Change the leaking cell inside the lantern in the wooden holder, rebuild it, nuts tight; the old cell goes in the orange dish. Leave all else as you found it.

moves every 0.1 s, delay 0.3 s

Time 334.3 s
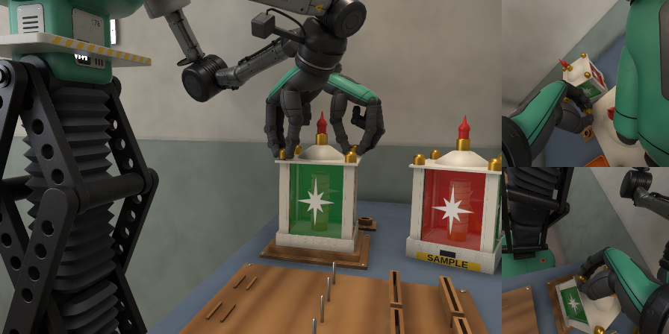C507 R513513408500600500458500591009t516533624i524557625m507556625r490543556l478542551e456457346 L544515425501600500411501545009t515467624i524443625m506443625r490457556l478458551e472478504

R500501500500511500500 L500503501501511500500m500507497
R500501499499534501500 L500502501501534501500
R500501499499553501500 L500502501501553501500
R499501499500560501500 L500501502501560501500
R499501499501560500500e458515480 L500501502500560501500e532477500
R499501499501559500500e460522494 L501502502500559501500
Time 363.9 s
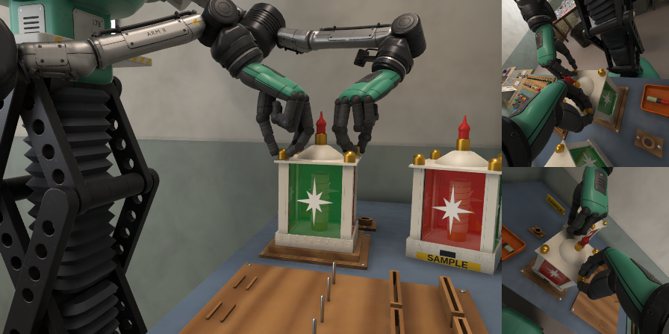C507 R512513408500600500598500480011t515533624i524558625m506559625r490542556l478541551e419485365 L545515426500600500589500545010t515465624i524440625m505441625r490458557l478458551e504454482

hold
R499500499
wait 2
R499501500 Lt500489497
Rt501504499i500498499m500499499 L499500499t500495498i500502499m500502499
Rt500499500i500501500m500501500 Lt500501500i500499500m500499500
R499500500500496500500m500501500 L499500500499496500500
R499500500501476501500t500498500i500502500m500502500 L499499500496476500500t500501500i500498500m500498500
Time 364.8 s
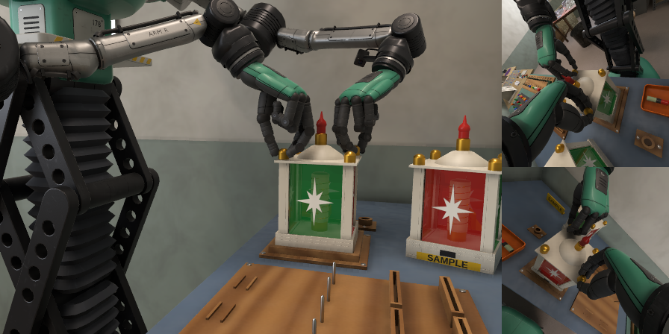C507 R512514408500600500598500480011t515533624i524558625m506559625r490542556l478542551e419485365 L545515426500600500589500545010t515466624i524441625m505441625r490458556l478458551e504454482

R500500500503453503500t500497500i500502500m500502500 L500499501493453500500t500501500i500497500m500497500
R500499500502440503500t500496500i500503500m500503500 L499499502494439499500i500498500
R501498500502437501500t500498500 L499499502496436499500
R501498500502438500500i500503500r500499502l500499501 L498499501498437499500t500501500m500499500r500501502l500501501
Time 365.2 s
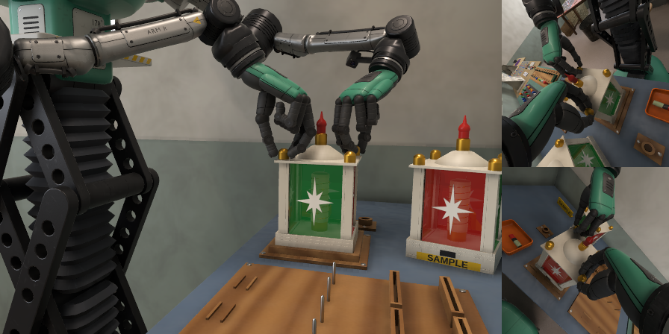C507 R512514408498600500600502501015t515532624i524561625m506562625r490542556l478542551e419484362 L545515425500600497578502563014t515469624i524439625m505439625r490458556l478458551e502456486

R501498500502440500500r500498506l501497503 L499499500498439499500i500499500r500502503
R501498500502441500500r500499505l501498505 L499499498498441499500t500502500m501499500r500502506l501502505e463518519
R501498500502441500500t500502500i500499500r500499508l501499508 L499498498498442499500t500499500r500501509l501502508
R501499500502440499500t500505500i500495500m500496500 L500498498499440502500t500496500i500503500m501504500r500500507
